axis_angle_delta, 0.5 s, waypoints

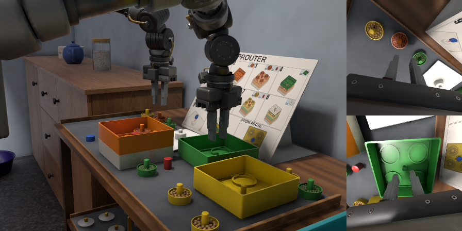R 601 -160 84, 0 0 -100, 99 13 0, 25. L 625 210 96, 0 0 -100, 42 -91 0, 25. Camera 99 -833 341, 47 85 -24, 88 -48 1

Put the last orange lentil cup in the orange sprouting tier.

right position: 0.0 -0.1 0.0
left position: 1.6 2.9 -2.5; rotation: 0.00 -0.19 -0.98 2.1
